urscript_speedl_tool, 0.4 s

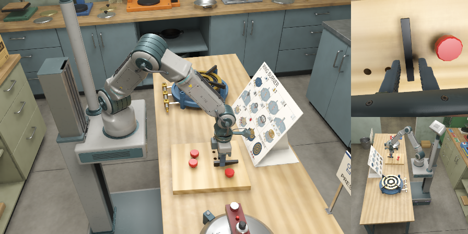R 145 866 840, 0 100 0, 4 0 -100, 28. Base. Camera 922, -3 60 80, 100 5 0

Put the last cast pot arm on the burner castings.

speedl(in_tool([-0.001, 0.000, 0.028, 0.00, 0.00, 0.00]), a=5)
rq_move(190)
set_base([0.000, 0.000, 0.000])
